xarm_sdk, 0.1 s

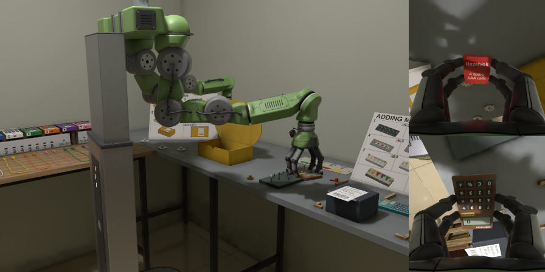R 477 -431 94, 0 0 -100, 100 -8 0, 66, tips 18 -43 146, 18 39 146, -18 40 147, -18 -42 146. L 617 355 95, 0 0 -100, -35 -94 0, 44, tips 18 30 146, 18 -30 146, -18 -30 146, -18 30 146. Base. Camera -419 -1403 510, 44 87 -22, 89 -46 -1
right.set_servo_cartesian([477.4, -431.4, 94.2, 179.9, 0.1, 85.6])
right.set_gripper_position(446)
right.move_thumb(18.4, -43.0, 146.4)
right.move_index(18.4, 39.2, 146.2)
right.move_middle(-18.4, 40.0, 146.6)
right.move_ring(-18.4, -42.3, 146.5)
left.set_servo_cartesian([616.9, 355.4, 94.6, 180.0, 0.1, -20.3])
left.set_gripper_position(298)
left.move_thumb(18.3, 30.5, 146.1)
left.move_index(18.4, -29.8, 146.2)
left.move_middle(-18.4, -30.0, 146.2)
left.move_ring(-18.4, 30.2, 146.1)
base.move(0.0, 0.0, 0.0)

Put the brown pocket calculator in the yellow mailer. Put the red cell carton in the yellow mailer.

right.set_servo_cartesian([477.3, -431.4, 94.4, 179.8, 0.1, 85.6])
right.set_gripper_position(346)
right.move_thumb(18.4, -26.6, 143.8)
right.move_index(18.4, 14.4, 141.7)
right.move_middle(-18.4, 16.3, 141.9)
right.move_ring(-18.4, -18.0, 142.6)
left.set_servo_cartesian([615.9, 355.1, 95.9, 180.0, 0.1, -20.3])
left.set_gripper_position(201)
left.move_thumb(18.3, 14.3, 141.6)
left.move_index(18.4, -5.8, 138.9)
left.move_middle(-18.4, -5.9, 138.6)
left.move_ring(-18.4, 6.2, 138.9)
base.move(-0.1, -0.1, 0.0)
